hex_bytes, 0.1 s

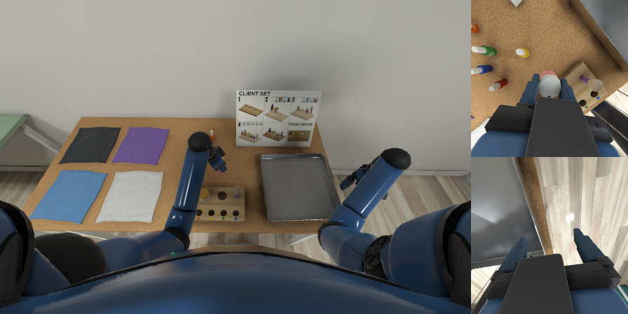R 512 710 295, 0 100 0, 100 0 0, 94. L -66 680 383, 22 96 17, 58 1 -82, 42. Base. Head 0 58. Camera 827, 0 85 53, 100 0 0

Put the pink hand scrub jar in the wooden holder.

8008008008008008000007748CC7F67F77FB810A9E800800800800800
